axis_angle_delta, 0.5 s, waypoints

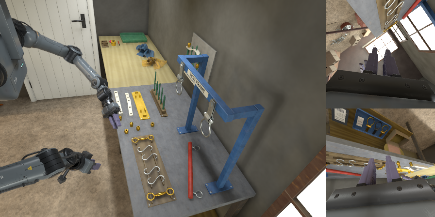R 346 -319 137, 44 39 -81, -64 76 1, 26. L 477 -97 146, 20 -89 -40, 70 -15 69, 17. Base. Camera 402 -920 941, 29 72 -63, 95 -31 9

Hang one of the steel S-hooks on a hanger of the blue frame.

right position: -1.7 0.1 -3.7; rotation: 0.04 -0.12 -0.99 18.0
left position: -14.2 -7.9 -5.8; rotation: 0.92 0.32 -0.24 29.4
